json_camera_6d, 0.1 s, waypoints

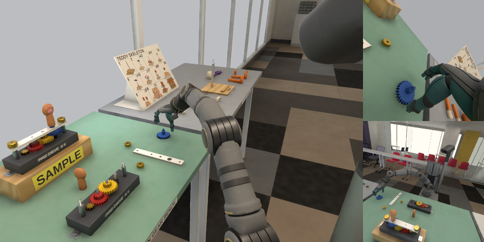R -71 16 1085, -7 80 60, -79 -42 46, 69, tips 13 -2 105, 20 80 105, 5 80 105. Base. Camera 548, 0 -90 -44
{"arm": {"position": [-0.071, 0.016, 1.085], "rotation": [-0.614, 0.439, -0.655, -0.786, -0.415, 0.459], "gripper": 0.069, "thumb": [0.013, -0.002, 0.105], "index": [0.020, 0.080, 0.105], "middle": [0.005, 0.080, 0.105]}, "base": [0.000, 0.000, 0.000]}

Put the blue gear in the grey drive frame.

{"arm": {"position": [-0.076, 0.041, 1.096], "rotation": [-0.637, 0.353, -0.686, -0.771, -0.292, 0.566], "gripper": 0.069, "thumb": [0.013, -0.002, 0.105], "index": [0.020, 0.080, 0.105], "middle": [0.005, 0.080, 0.105]}, "base": [0.000, 0.000, -0.001]}
